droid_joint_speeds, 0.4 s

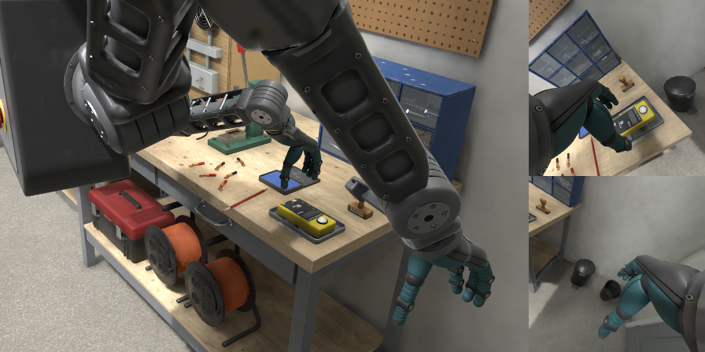R joints 18 139 -57 132 -42 5 156, 333 -505 244, 0 0 -100, 100 0 0, 96, tips 15 -12 123, 21 106 124, 4 106 125, -13 107 122. L joints 37 16 -57 108 6 -100 65, 504 16 141, 0 1 -100, -99 -15 0, 75, tips 15 -2 125, 21 -91 126, 4 -92 125, -12 -92 121. Torso joints 494. Base. Camera -160 -825 681, 50 74 -45, 85 -53 7

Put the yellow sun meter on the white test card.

done
